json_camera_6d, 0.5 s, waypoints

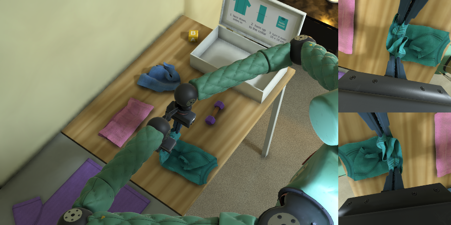R 30 69 1866, -15 65 75, -83 -49 26, 3. L -25 139 1816, 7 39 92, 83 49 -26, 3. Base. Camera 1670, -4 -58 -81
{"right": {"position": [0.030, 0.069, 1.866], "rotation": [-0.537, 0.580, -0.613, -0.830, -0.494, 0.260], "gripper": 0.003}, "left": {"position": [-0.025, 0.139, 1.816], "rotation": [0.549, -0.784, 0.290, 0.833, 0.487, -0.263], "gripper": 0.003}, "base": [0.000, 0.000, 0.000]}

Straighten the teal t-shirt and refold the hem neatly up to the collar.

{"right": {"position": [0.112, 0.118, 1.845], "rotation": [-0.510, 0.597, -0.619, -0.808, -0.580, 0.106], "gripper": 0.000}, "left": {"position": [0.053, 0.188, 1.795], "rotation": [0.577, -0.765, 0.284, 0.813, 0.573, -0.108], "gripper": 0.001}, "base": [0.000, 0.000, 0.000]}
